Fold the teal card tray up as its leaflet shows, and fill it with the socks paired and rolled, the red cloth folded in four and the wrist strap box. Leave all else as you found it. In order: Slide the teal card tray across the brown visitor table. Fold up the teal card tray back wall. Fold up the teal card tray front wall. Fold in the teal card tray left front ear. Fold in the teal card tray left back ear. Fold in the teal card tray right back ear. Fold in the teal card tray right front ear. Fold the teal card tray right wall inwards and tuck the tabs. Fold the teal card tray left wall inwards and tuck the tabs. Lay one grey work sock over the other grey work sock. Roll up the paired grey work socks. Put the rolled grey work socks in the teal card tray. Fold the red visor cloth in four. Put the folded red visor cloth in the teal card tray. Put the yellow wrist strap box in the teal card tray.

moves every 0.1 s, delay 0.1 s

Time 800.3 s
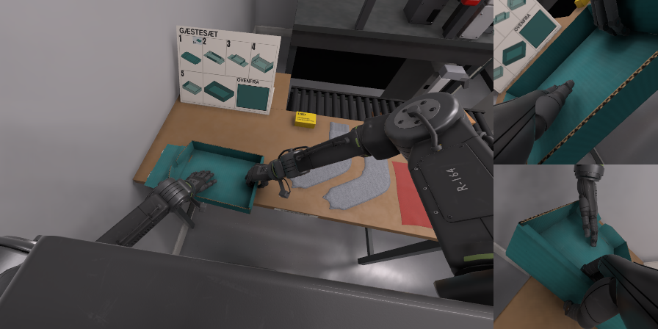C559 R509664329498600501404498528011t514530602i520555604m504553603r489555601l478558591e572562305 L460667322497600493471492405025t547413562i522380581m504371586r485378582l466397571e407612245 E508559

R501482499503500509500i498504501
R502476499503500512500i498498500m500501501r500501500
R503471499504500515500i499496500
R506471498504500516500
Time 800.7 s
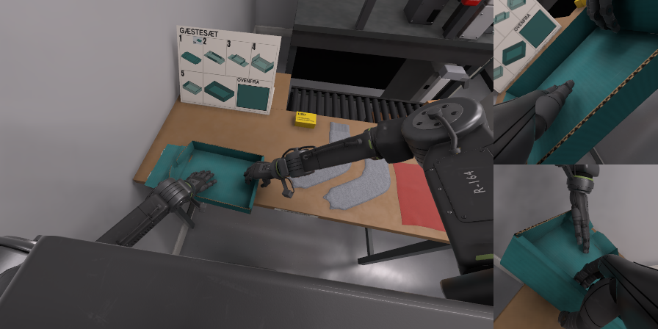C559 R508658329489599503405489528035t513517604i518565606m504563605r489563602l477565591e579562303 L460667322497600492471492405025t547413562i522380581m504371585r485378582l466397571e407612245 E508559

R510474498505500515500
R513481496504500513500
R515490495503500510500
R513498496 Lm503515513
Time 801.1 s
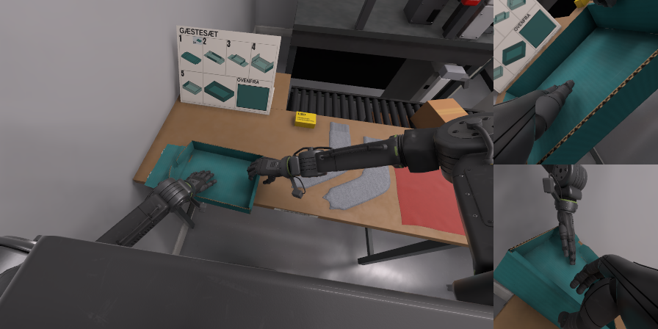C559 R510650329474596508407473527034t512516604i517563606m504563605r489563602l477565591e590564297 L460667322497600492471492405025t547413562i522380581m504371585r485378582l466397571e407612245 E508559

R510504497
R506508498
R502509499
R501508499
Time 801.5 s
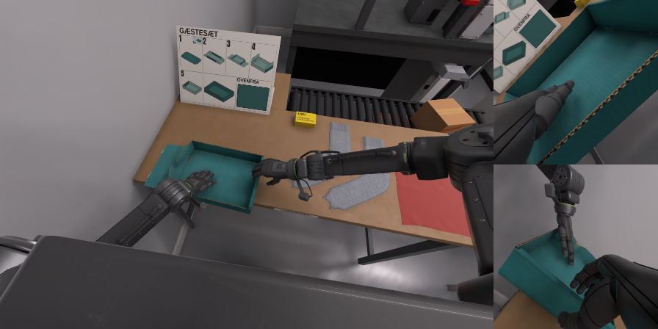C559 R513651328471595509409469527034t512516604i517563606m504563605r489563602l477565591e594566294 L460667322497600492471492405025t547413562i522380581m504371586r485378582l466397571e407612245 E508559

R500506500
Lm502515513
Rm499500501
Ri500499499
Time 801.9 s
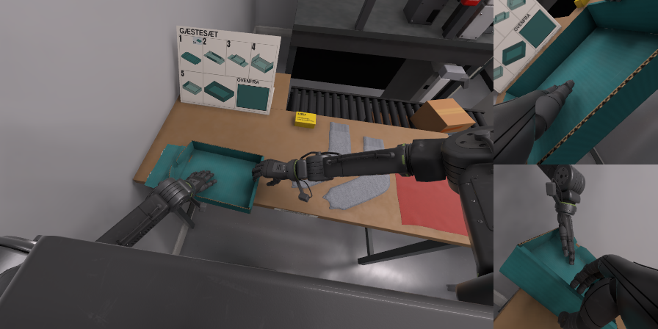C559 R513652328470595509409469526035t512516604i517564606m504563605r489563602l477565591e594567294 L460667322497600492471492405025t547413562i522380581m504371585r485378582l466397571e407612246 E508559

hold
Ri501498499
hold
Rt500496500i501502500m500504501r500504500l500504500 L500505498m503515514
R501501499t500490500i500510500m500511501r500510500l500510500 L502500499
R502497499t500485500i500517500m500518501r500514500l500511500 L505493501496501501500
R503489499t500482500i500523499m500522499r500516500l500512498 L510483504498502500500
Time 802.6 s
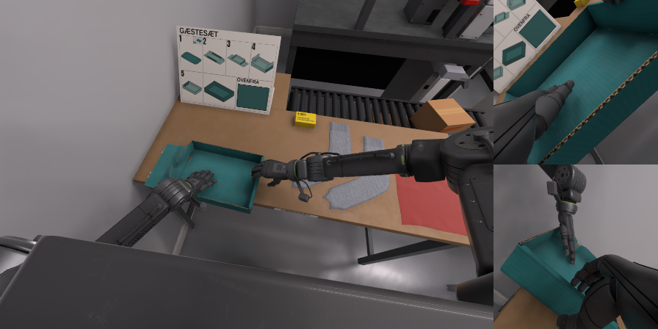C559 R513653328470595509409469527046t512511604i518569605m503570606r489569602l477572592e594567294 L460667322497600492471492405024t547413562i522380581m503372587r485378582l466397571e407612246 E508559

R505483499t500482499i500518499m500518499r500515500l500512495 L516473506499503499500
R513479498500501500500t500487499i500509499m500510499r500514500 L530467509502507498500m503508507
R522479498500503500500m500503500l500507497 L543464512505510498500m500497497
R533481498500504500500l499506497 L556466514507513497500m498488489
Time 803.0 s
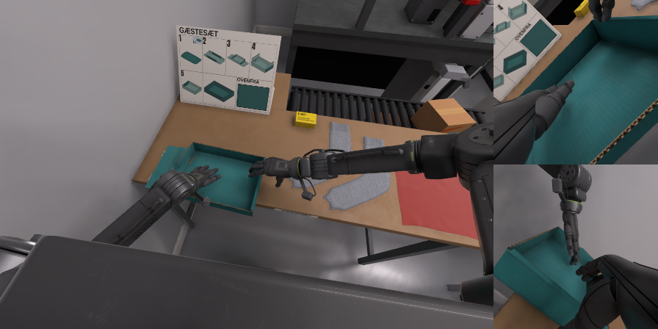C559 R516648328471595509409469527081t512490603i518589604m503590605r489588603l478583588e596564293 L466660324498600493467492406018t547413562i522380581m506385599r485378582l466397571e408613248 E508559

R541484499500505500500 L564468515508515496500m497488488
R545486500500505500500 L568470515509516495500m498491491
R547487499500505500500 L568471514509517495500
R547487499500505500500 L562474512508518495500
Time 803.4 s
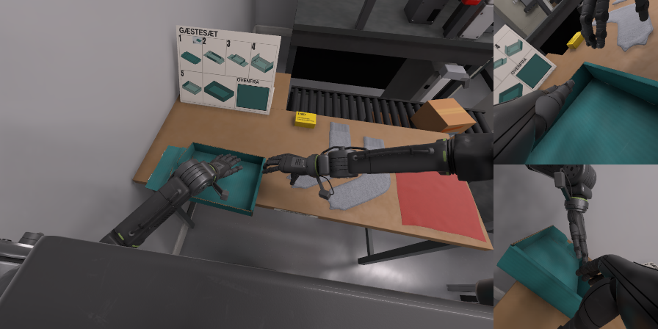C559 R527643328471595511410469532081t512489603i518589604m503590605r489591602l477588586e603558288 L485650329501600501453501412024t547413562i522380581m504372586r485378582l466397571e416616257 E508559

R547487499500506500500 L553478510507519495500
R547488499499506500500 L538484506505521495500
R547490499499506499500 L525490502504523495500
R547492498498505497500e517484480 L515495499502525495500
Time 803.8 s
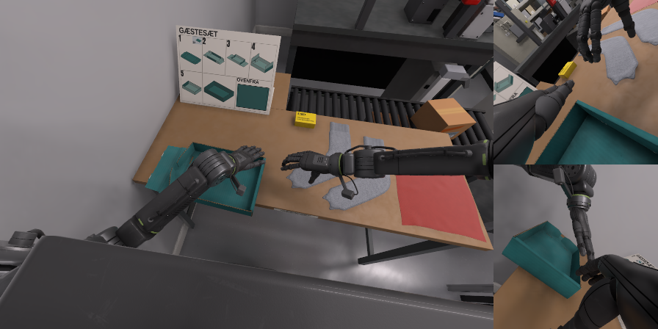C559 R541639328472595512412469537081t512489603i518589604m503590605r489591602l477588586e610552282 L500644332506600507437509423025t547413562i522380581m504371586r485378582l466397571e424618266 E508559

R546494497498505496500e517487479 L509498498502526495500
R547496495497505494500e515488479 L506499498501526496500
R546498494497505494500e514489479 L505499497501526496500
R540499495497505494500e511493483 L504500497501525496500
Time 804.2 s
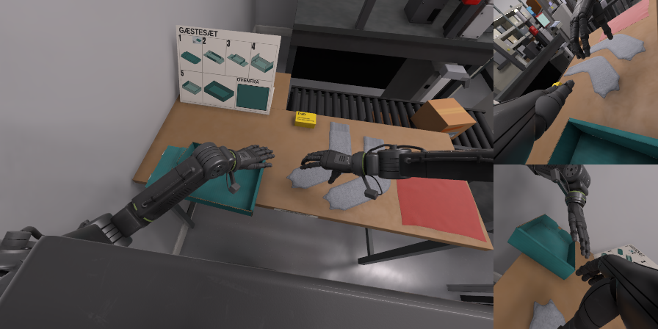C559 R556638327476596512413473542081t512489603i518589604m503590605r489591602l477588586e616547275 L504643332512599507419513443025t547413562i522380581m504371586r485378582l466397571e421614272 E508559

R531500496497504495500e508495487 L503500497501525496500
R519499497 L503500497501525496500
L502500497501525496500
L502500497500525496500
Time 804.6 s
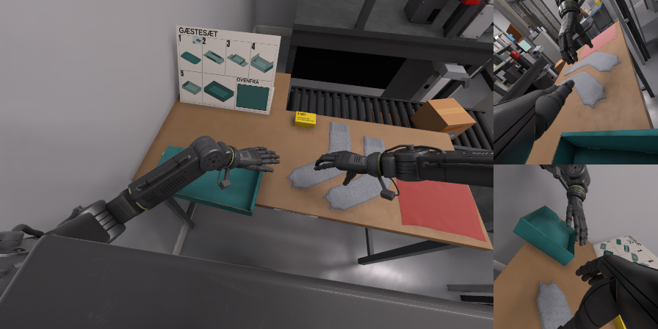C559 R566638326481598510414478546081t512489603i518589604m503590605r489591602l477588586e619545270 L506643331516599504407517467025t547413562i522380581m504371586r485378582l466397571e417610279 E508559

R501499499500500499500 L503500498500526497500
L503499498501526497500
L504499497501526497500
R499500499 L504499497501525496500
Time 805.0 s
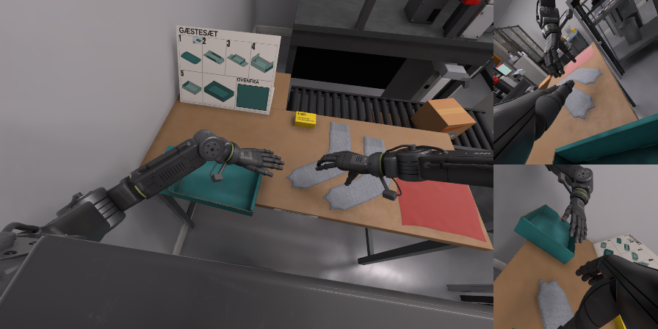C559 R566638326482598510414479547081t512489603i518589604m503590605r489591602l477588586e619544269 L507643330520598500402520493025t547413562i522380581m504371586r485378582l466397571e417606284 E508559

L504499497501524496500
L503499497500521497500
L503499498500517497500
L502499498500511498500
